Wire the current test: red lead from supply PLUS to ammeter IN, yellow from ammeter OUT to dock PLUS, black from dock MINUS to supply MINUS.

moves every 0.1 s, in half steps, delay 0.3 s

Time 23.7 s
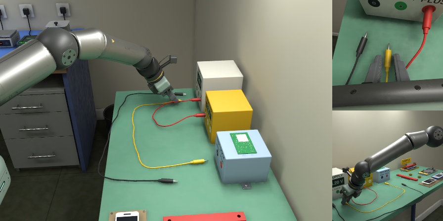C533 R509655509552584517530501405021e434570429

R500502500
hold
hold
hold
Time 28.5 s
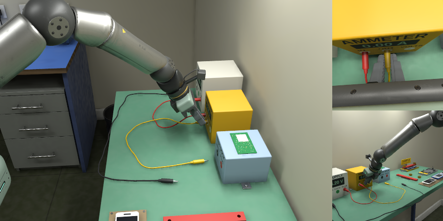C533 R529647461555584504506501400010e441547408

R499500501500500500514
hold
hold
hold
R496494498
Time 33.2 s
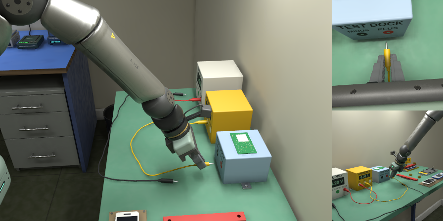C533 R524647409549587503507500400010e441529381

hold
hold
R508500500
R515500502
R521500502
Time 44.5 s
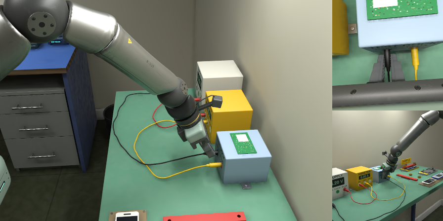C533 R531647422547588504506501400016e447536382

R497494500
R489482500
R480468505499500499508
R472460520499498499500
R468464545500496497500
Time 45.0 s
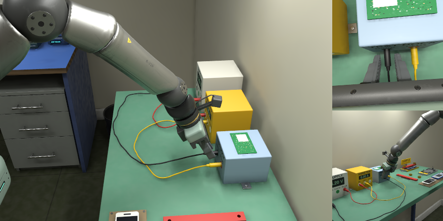C533 R530646422547588504506501400025e446535382

R470480571502494496500
R474492595502492493500
R473496604502490493500
R472496605502490493500
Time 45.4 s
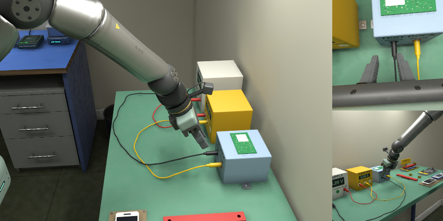C533 R525639427548587504508500400033e441529383

R475498605502490493500
R476500607502490493500
R477500605502490493500
R479504604502490493500
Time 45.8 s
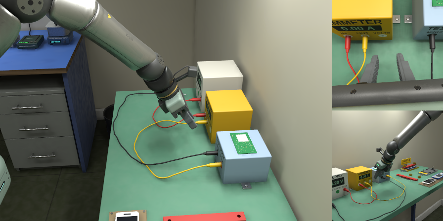C533 R518637452553584509516501401033e436532398

R480506605502490493500
R480506605502490493500
R482506607503488492500
R483506605503488492500
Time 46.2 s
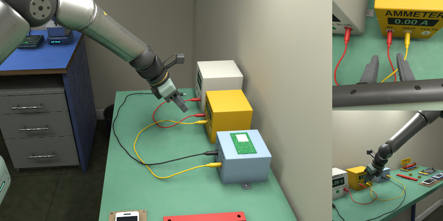C533 R514638473556582514523501403033e434537407

R483508605502490493500
R485508601502492493500
R486508594502492493500
R488506579502492493500
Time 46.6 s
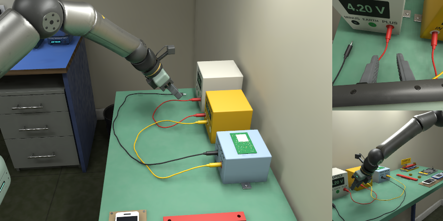C533 R509639496559578520531501405033e432548419

R492504553503494494500
R496502531502496496500
R499500514
hold
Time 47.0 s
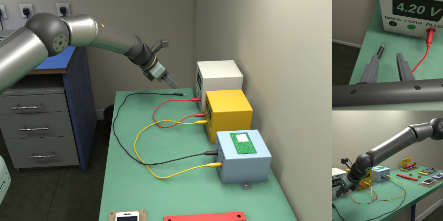C533 R506641517561575524537500407033e430563429

hold
R504510502
R511522503500498500500
R517534506
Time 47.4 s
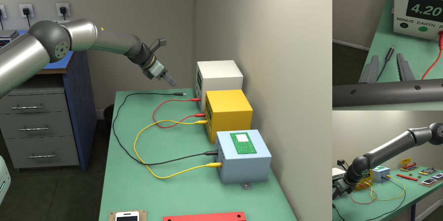C533 R506641521562574525538500408033e429566431

R521538508500498500500
R517536506
R513526502
R508520503
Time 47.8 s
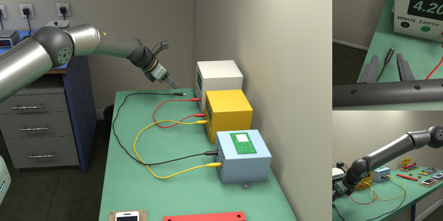C533 R508645522562574526539500408033e430572432

R507520505501498501500
R506518503
R504514502
R501510501
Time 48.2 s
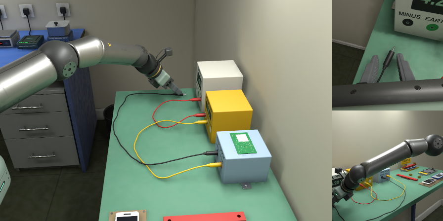C533 R511652523562574526539500408033e431580433

hold
hold
R501502501500500500467
hold
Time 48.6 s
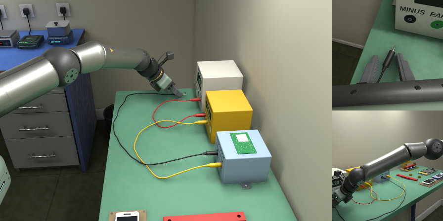C533 R512655523561574527540500408033e432584434

hold
hold
hold
hold
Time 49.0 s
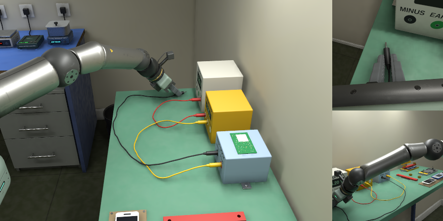C533 R512655523561574527540500408011e432584434

R499488501503502500500
R497476500507506502500
R497466497514510503500
R500470494518514505500
R503476492522516507500
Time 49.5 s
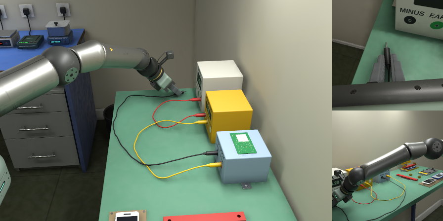C533 R512652524561574528538503408011e432581433

R503484489527518508500
R506490489528518507500
R506494489528518507500
R507498490527518508500
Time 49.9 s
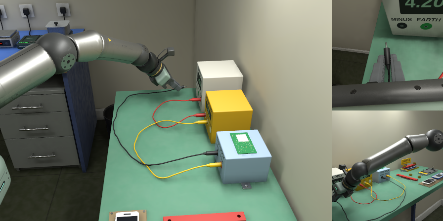C533 R512647522562572533526521406011e432571431

R509496489525518507500
R512500492524518505500
R516498494520514504500
R519502494514510503500
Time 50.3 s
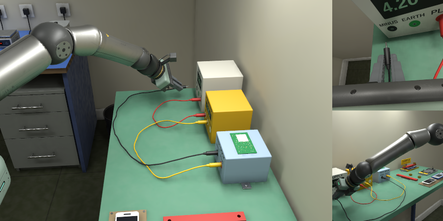C533 R514646519563567539512541410011e431566430

R519502496507506502500
R513502499503502500500
hold
hold
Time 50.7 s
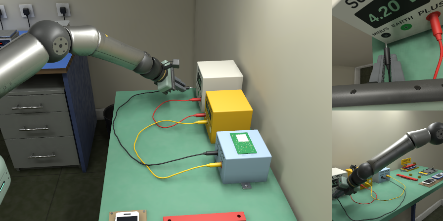C533 R517646518564565541503551414011e430566431

hold
hold
R507500502
R515500502
R521500499
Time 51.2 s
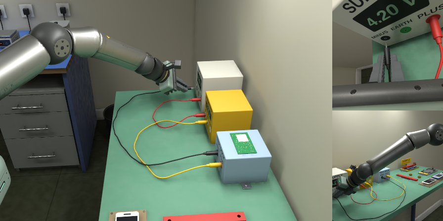C533 R518646518565564541503551414011e431567431

R521500499
R523498498
R527498497500502500500
R530498494
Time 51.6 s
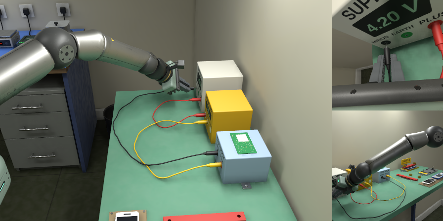C533 R522646519564565541503551414011e434571429

R531498493
R523498495
R509500498
R500500500
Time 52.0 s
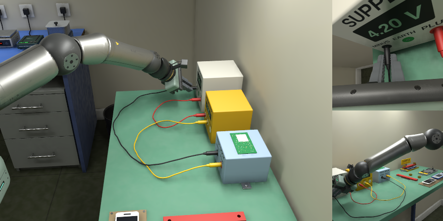C533 R523646519563566541503551414011e436573428

R494500500
hold
R496498498
hold
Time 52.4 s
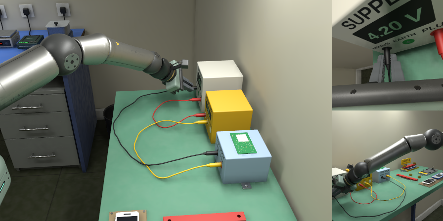C533 R524646519564565541503552414011e436573428

hold
R500498500500500500500
hold
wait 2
R500500500
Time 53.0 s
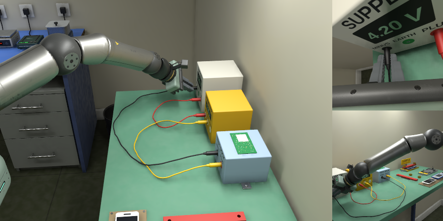C533 R524646519564565541503551414011e436574428

hold
hold
hold
R500500500500500500514
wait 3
R496498498
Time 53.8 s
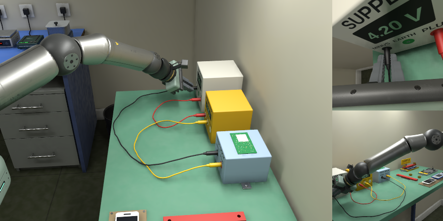C533 R524646519564565541503552414016e436574429

R486490494
R475478488500500500516
R467466479496498501500
R464458470490496501500
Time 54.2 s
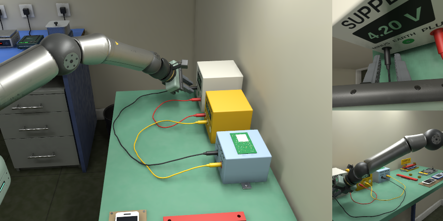C533 R523646519564565541503552414025e435571429

R466452466481494504500
R465450465473490506500
R468448462470486506500
R467450465470486506500
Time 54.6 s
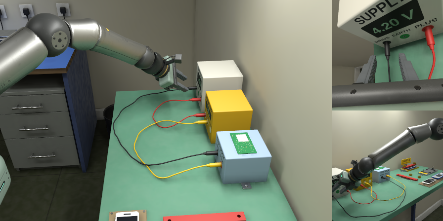C533 R517639514564566540504549413041e431559427

R470456468471488507500
R477462472476490506500
R484472480481492504500
R489482488489496502500
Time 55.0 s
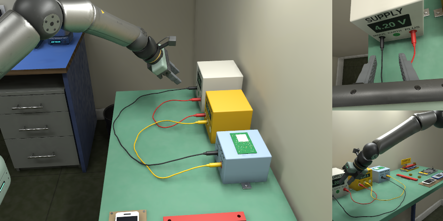C533 R510628506558576530511530405041e432547419

hold
R500498497
hold
R500500500
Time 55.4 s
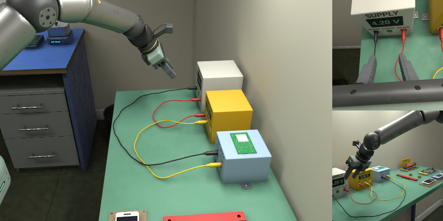C533 R505622502554581522516516403041e432542415

hold
hold
hold
hold
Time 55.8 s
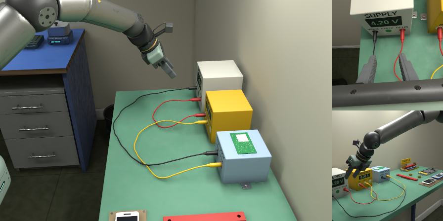C533 R505621501554581522516516403041e431542415

hold
hold
hold
hold
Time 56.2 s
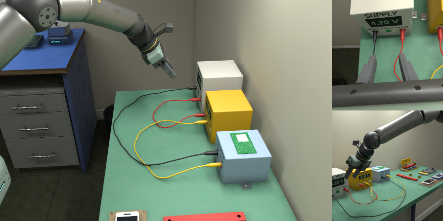C533 R505621501554581522516516403041e432542415

done
